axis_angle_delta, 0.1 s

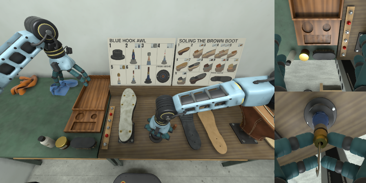R 336 -93 97, 0 0 -100, -45 -89 0, 13, tips 19 -14 109, 19 15 109, -19 8 106, -19 -9 106. L 497 313 287, 0 0 -100, 0 -100 0, 112, tips 19 66 131, 19 -66 131, -19 -66 131, -19 66 131. Base. Camera 133 2 626, 67 1 -74, 2 -100 0

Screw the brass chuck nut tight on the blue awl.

right position: 0.8 0.8 0.0; rotation: 0.00 -0.01 -1.00 35.5; gripper: 0.0; thumb: 0.0 0.5 -0.3; index: 0.0 -0.7 -0.4; middle: 0.0 0.0 0.0; ring: 0.0 0.0 0.0
left position: 0.0 0.0 0.0; rotation: 0.54 -0.83 0.11 0.1
base: 0.0 0.0 0.0
